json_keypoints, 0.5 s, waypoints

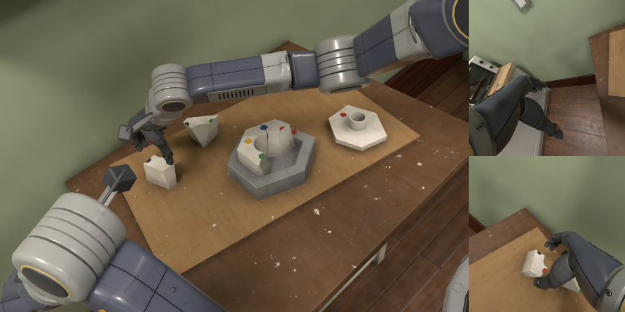R 652 -214 113, 0 0 -100, 94 -34 0, 74, tips 15 2 125, 24 91 125, 6 91 126, -10 40 66, -22 39 60. L 523 175 265, 0 0 -100, -100 0 0, 96, tips 15 12 123, 21 -106 124, 4 -106 125, -13 -107 122, -28 -104 102. Base. Camera 184 305 755, 33 -61 -72, -93 -33 -14
{"right": {"points": [652.3, -214.4, 232.9, 607.7, -198.4, 113.2, 696.0, -229.9, 112.7], "thumb": [14.8, 2.4, 124.5], "index": [23.7, 91.2, 125.4], "middle": [6.2, 91.2, 125.6], "ring": [-10.0, 40.0, 66.2], "little": [-21.6, 38.7, 59.8]}, "left": {"points": [523.7, 174.5, 385.0, 465.4, 174.6, 265.1, 581.4, 174.6, 264.8], "thumb": [15.0, 12.0, 123.1], "index": [21.1, -105.7, 124.2], "middle": [4.0, -106.2, 125.3], "ring": [-12.6, -106.9, 121.5], "little": [-28.2, -104.4, 102.2]}, "base": [0.0, 0.0, 0.000]}

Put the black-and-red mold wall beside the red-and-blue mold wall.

{"right": {"points": [653.2, -214.2, 227.2, 609.9, -197.8, 107.0, 697.0, -230.9, 107.3], "thumb": [14.9, 2.9, 124.4], "index": [23.6, 91.4, 125.2], "middle": [6.2, 91.1, 125.7], "ring": [-10.1, 39.7, 65.5], "little": [-21.3, 38.6, 59.8]}, "left": {"points": [522.9, 173.9, 385.3, 464.8, 173.9, 265.4, 580.8, 174.0, 265.3]}, "base": [-0.2, 0.1, 0.000]}
